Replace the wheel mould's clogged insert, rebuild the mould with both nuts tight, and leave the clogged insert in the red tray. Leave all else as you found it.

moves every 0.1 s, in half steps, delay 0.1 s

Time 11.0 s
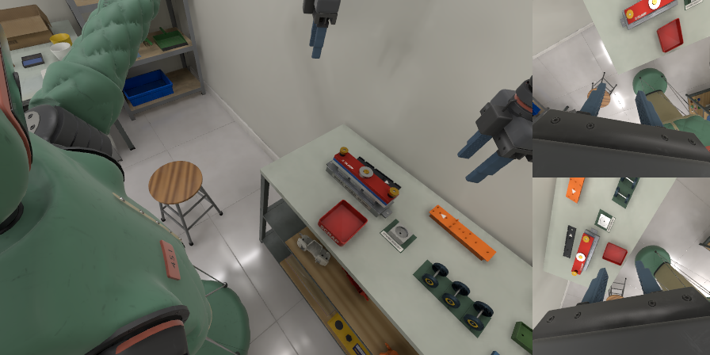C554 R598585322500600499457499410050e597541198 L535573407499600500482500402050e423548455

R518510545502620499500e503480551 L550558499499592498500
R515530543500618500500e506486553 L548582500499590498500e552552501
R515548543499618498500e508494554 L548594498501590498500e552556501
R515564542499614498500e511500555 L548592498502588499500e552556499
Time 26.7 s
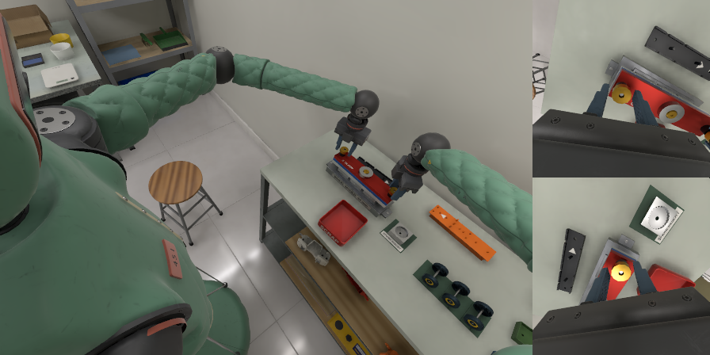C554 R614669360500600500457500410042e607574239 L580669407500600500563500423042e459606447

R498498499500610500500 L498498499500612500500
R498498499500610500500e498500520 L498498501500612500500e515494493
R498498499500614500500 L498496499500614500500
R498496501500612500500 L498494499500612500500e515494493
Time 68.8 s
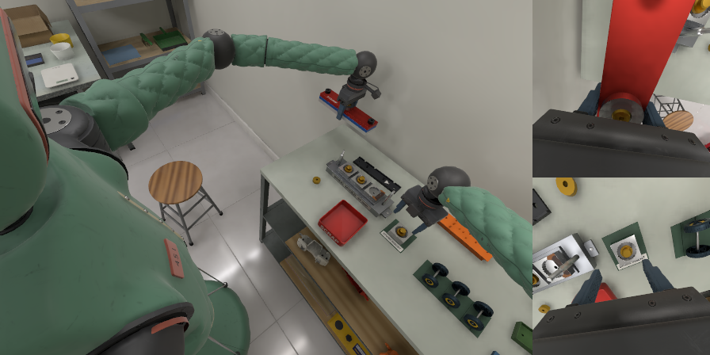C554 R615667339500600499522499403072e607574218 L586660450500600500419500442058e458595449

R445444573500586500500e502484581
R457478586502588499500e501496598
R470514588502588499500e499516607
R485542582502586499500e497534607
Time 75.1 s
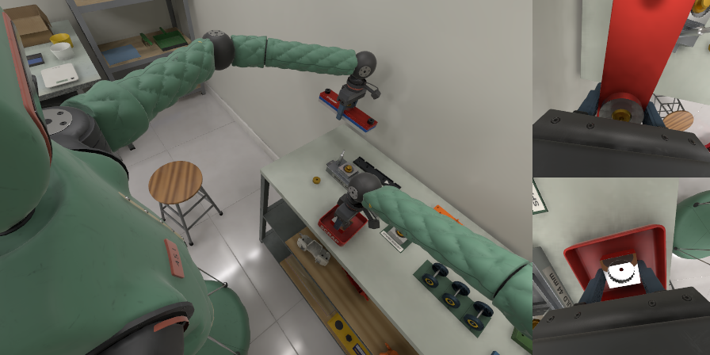C554 R573691343500600500423500437062e607582233 L586660450500600500419500442058e458595449

hold
R499496496
R499488496
R499478498
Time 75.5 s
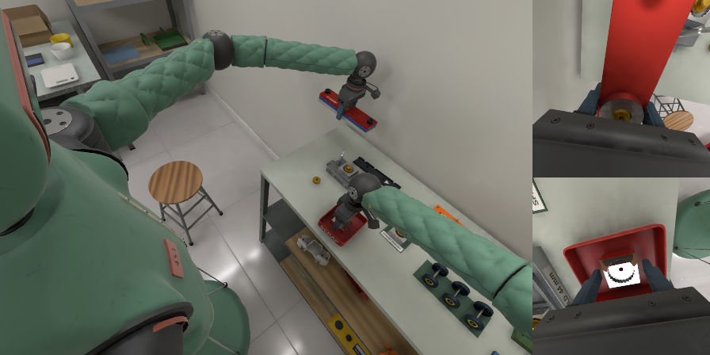C554 R572691343500600500423500437072e607582233 L586660450500600500419500442058e458595449

R498464499
R501454498
R515456493
R531466491500502500500e500488492
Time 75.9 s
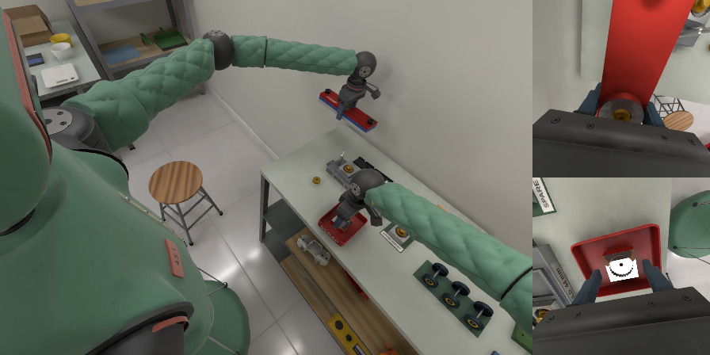C554 R574683342500600500422501437072e607578230 L586660450500600500419500442058e458595449

R553480488e500494487
R573490484500504500500e500502485
R596498479
R610498477500504500500
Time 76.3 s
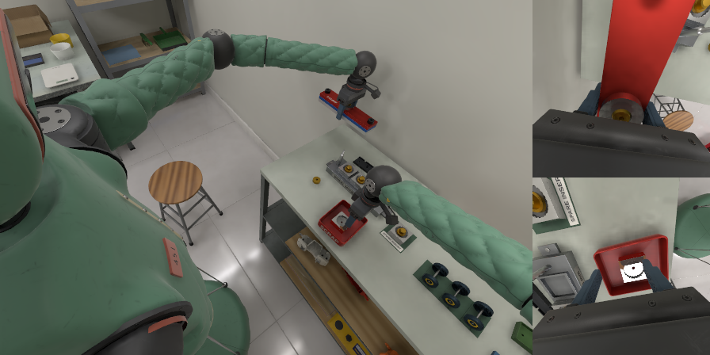C554 R585681340500600500421500438072e607576224 L586660450500600500419500442058e458595449

R616496475
R615496473500504500500
R601496475e500510494
R584496481499502498500
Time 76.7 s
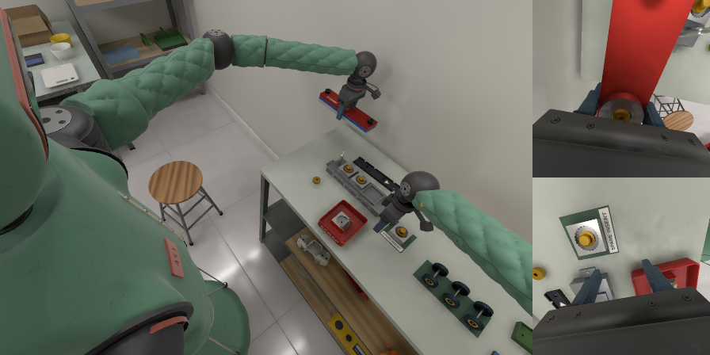C554 R612681335499600500420499440072e607578217 L586660450500600500419500442058e458595449

R561494488499504498500
R543496491
R522500496
R505502496
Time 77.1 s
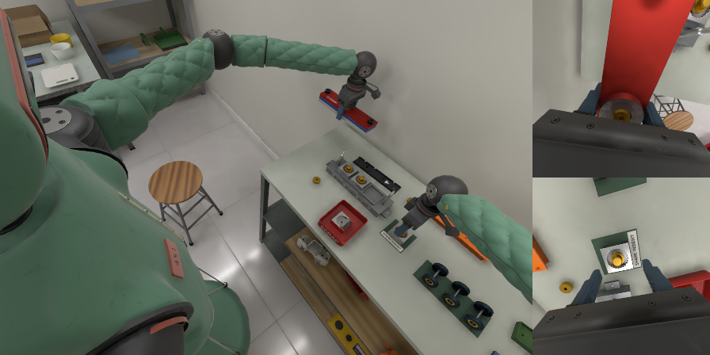C554 R622681333500600500419500442072e607578216 L586660450500600500419500442058e458595449

hold
hold
hold
hold
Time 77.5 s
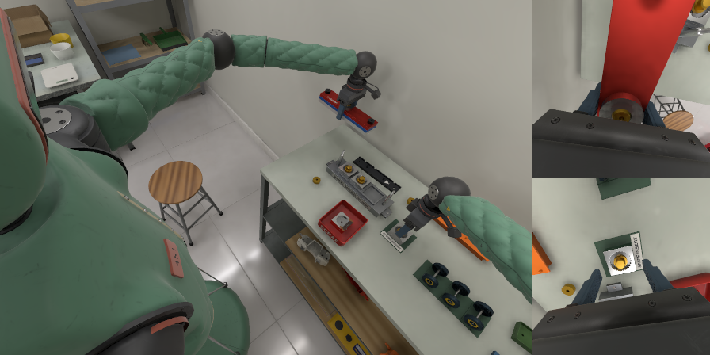C554 R622682333500600500419500442072e607578215 L586660450500600500419500442058e458595449

hold
R498498501
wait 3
R498512499
R500528500
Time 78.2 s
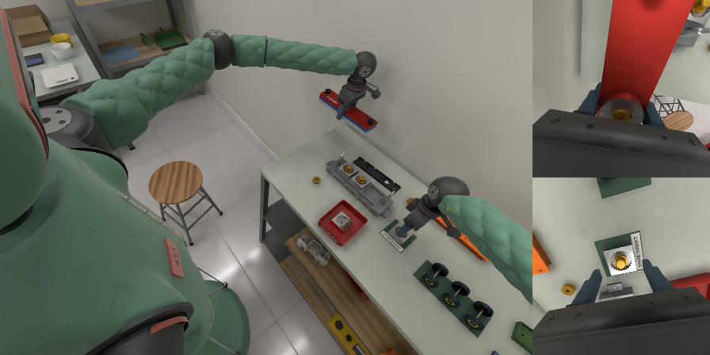C554 R622683334500600500419500442072e607579216 L586660450500600500419500442058e458595449

R500538500
R498534499
R496528499
R498520499
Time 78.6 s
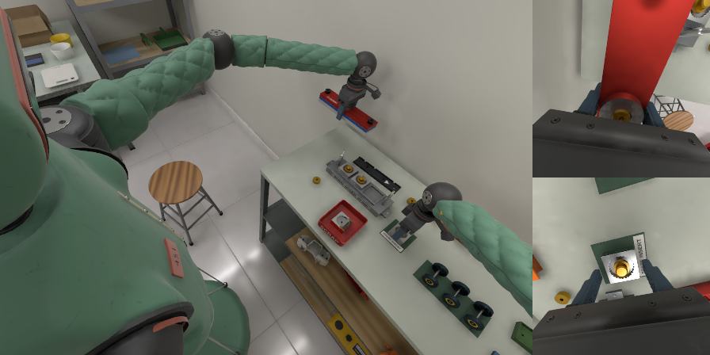C554 R622691334500600500419500442072e607583218 L586660450500600500419500442058e458595449

R498508499
hold
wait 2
R498496499502500499471
hold
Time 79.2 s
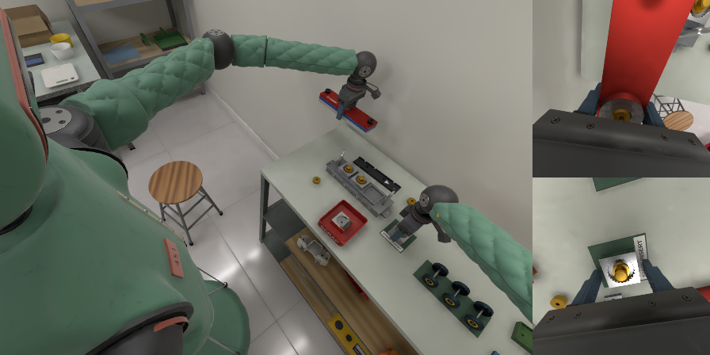C554 R622692334500600500419500442072e607584218 L586660450500600500419500442058e458595449

R499496498500500500500
hold
R498496499
R498494499
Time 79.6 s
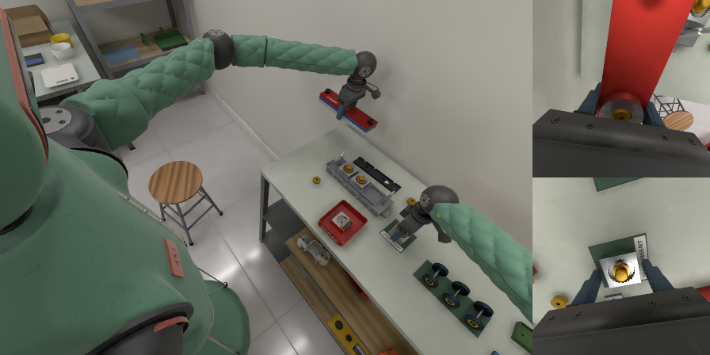C554 R622692334500600500419500442056e607584218 L586660450500600500419500442058e458595449

R498480499
R498462499e501488516
R498434499
R496412501
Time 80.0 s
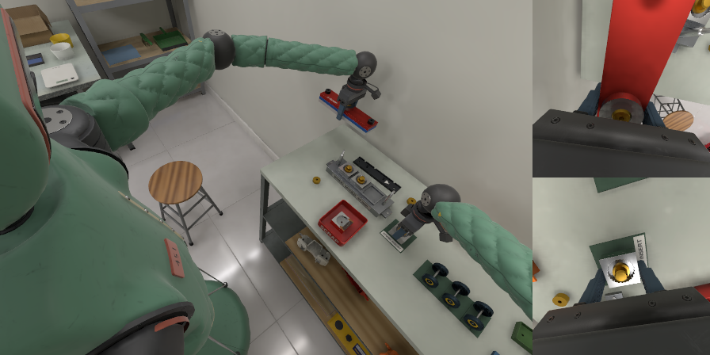C554 R623688334500600500419500442056e607580217 L586660450500600500419500442058e458595449

R491400511
R486404523
R481408539e501470544
R475408556e500466563
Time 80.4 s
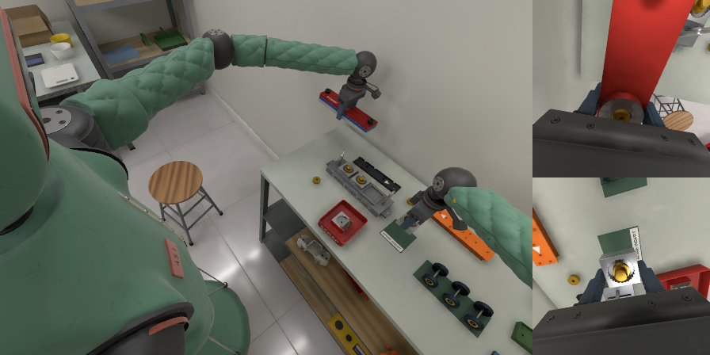C554 R620668338500600500419500442056e606572217 L586660450500600500419500442058e458595449

R467408571e500468575
R460410583e498472590
R460438588e498488597
R459472586e497506601
